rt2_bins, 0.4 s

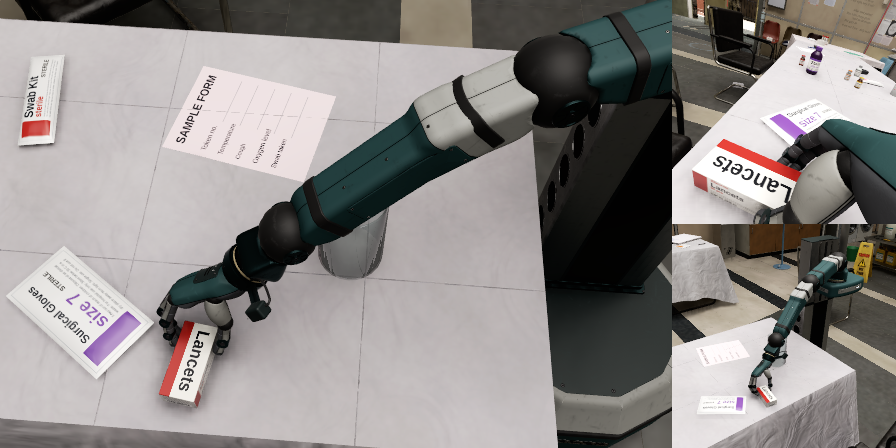R 358 -733 24, 43 -7 -90, -18 -98 -1, 47, tips 15 16 125, 21 78 126, 4 78 125. Camera 721 -520 986, -51 -3 -86, -7 100 1

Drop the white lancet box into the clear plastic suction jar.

0 128 128 127 128 128 128 180 131 153 119 127 113 123 128 122 125
